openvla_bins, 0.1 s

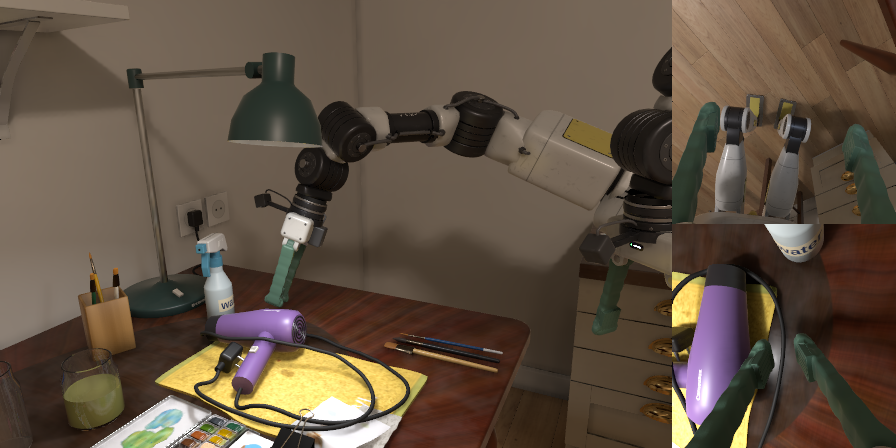R -108 133 939, -34 93 15, 18 -9 98, 22. L 377 152 608, 13 95 29, -25 -25 93, 124. Camera 441, -4 -96 -27

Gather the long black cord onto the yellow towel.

126 132 128 126 131 129 45 128 128 128 128 128 128 255
